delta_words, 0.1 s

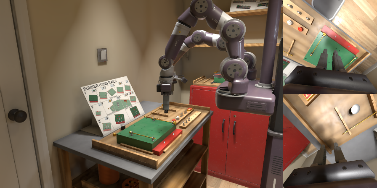R 201 371 1492, 0 100 0, -85 0 -53, 28. L 116 314 982, 0 100 0, -15 0 -99, 20. Base. Camera 494, -1 24 97, 100 3 0

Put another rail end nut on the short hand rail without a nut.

R left 20 down 26 away 11 tipaway 2 tipleft 1 L left 1 away 1 tipaway 0 B500500500
